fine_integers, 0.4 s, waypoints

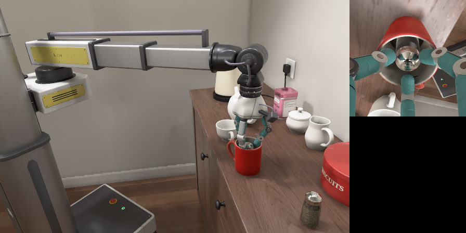R 214 -799 942, -1 0 -100, -55 83 1, 33, tips 0 -25 147, 21 12 147, -21 12 146. Camera -417 -1091 1348, 67 61 -42, 65 -76 -8
21399,-79928,94186,9027,-30052,-89,3294,0,-2486,14662,2062,1213,14688,-2138,1222,14608

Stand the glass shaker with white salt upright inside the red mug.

21435,-79931,97872,9028,-30055,-79,3602,0,-2585,14662,2269,1316,14689,-2230,1311,14661
